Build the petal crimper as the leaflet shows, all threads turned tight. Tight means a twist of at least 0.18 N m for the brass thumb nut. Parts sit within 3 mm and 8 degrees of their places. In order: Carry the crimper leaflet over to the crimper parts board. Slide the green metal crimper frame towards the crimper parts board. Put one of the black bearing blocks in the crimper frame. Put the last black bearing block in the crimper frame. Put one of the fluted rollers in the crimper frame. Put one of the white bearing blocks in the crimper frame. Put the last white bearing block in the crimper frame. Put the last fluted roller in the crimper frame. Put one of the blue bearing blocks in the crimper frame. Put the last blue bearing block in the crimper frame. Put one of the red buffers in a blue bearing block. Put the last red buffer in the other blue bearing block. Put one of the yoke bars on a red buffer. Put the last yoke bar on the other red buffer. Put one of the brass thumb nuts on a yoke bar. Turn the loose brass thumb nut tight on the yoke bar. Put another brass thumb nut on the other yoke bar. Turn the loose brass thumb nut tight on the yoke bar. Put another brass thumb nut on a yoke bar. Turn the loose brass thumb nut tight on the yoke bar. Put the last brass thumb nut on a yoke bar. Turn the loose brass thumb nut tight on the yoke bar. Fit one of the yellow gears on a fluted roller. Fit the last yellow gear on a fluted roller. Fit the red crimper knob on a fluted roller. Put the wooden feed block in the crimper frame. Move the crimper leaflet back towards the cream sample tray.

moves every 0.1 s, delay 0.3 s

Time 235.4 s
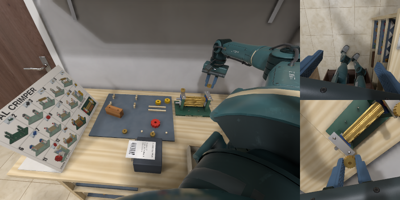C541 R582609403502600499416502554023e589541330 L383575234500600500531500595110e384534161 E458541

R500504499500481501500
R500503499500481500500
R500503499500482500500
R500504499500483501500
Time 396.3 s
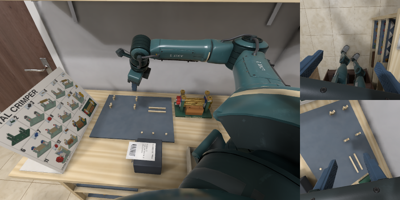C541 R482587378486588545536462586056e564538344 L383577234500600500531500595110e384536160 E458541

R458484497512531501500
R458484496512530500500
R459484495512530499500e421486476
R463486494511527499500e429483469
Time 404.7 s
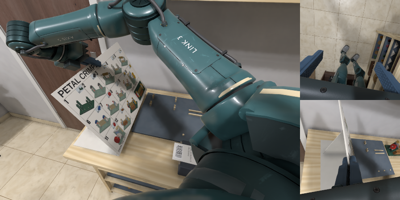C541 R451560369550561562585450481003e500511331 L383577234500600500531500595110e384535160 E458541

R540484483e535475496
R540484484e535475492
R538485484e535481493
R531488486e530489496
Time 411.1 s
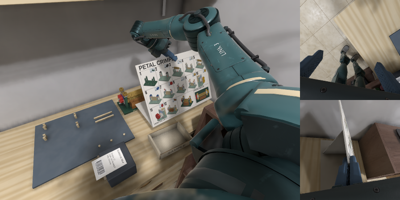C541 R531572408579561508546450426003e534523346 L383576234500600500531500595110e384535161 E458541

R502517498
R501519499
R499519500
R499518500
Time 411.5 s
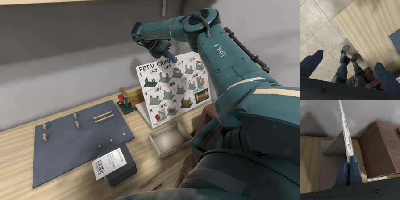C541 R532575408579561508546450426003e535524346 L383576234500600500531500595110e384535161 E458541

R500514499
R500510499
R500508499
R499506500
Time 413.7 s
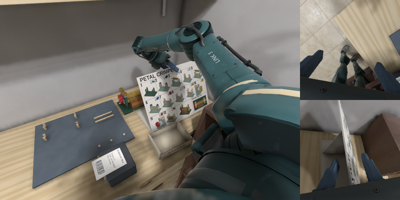C541 R532586407579561507546450427048e534530347 L383576234500600500531500595110e384535160 E458541

R501480481
R501486469
R501490460e528482494
R501492457e524478491
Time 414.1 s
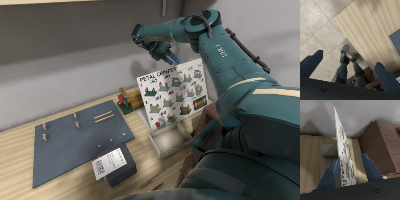C541 R532574406579561508546450427048e537524346 L383577234500600500531500595110e384535161 E458541

R501493458e518477490
R500494464499500500500e512480491
R500496473e508485493
R501498485e503492496
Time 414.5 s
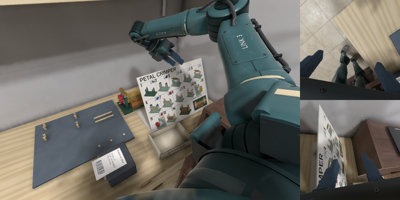C541 R532569390579561508546450427048e548516344 L383577234500600500531500595110e384535161 E458541

Re500498499
hold
hold
hold
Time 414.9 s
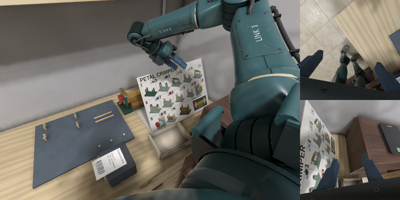C541 R533567379579561508547450427048e552509341 L383577234500600500531500595110e384535161 E458541

hold
hold
hold
hold
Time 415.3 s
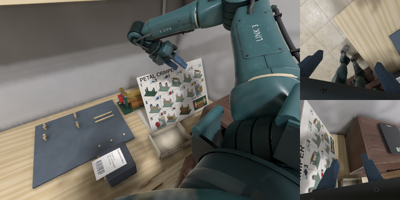C541 R533567378579561508546449427048e552509341 L383577234500600500531500595110e384535161 E458541

hold
hold
hold
hold
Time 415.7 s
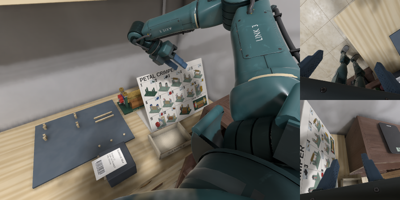C541 R533567378579561508546449427048e552509341 L383577234500600500531500595110e384535161 E458541

hold
hold
hold
hold
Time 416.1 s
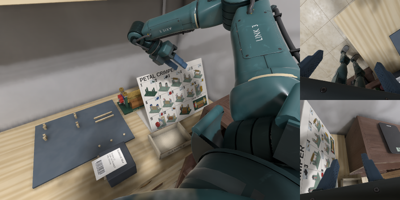C541 R533567378579561508546449427048e552509341 L383577234500600500531500595110e384535161 E458541

done
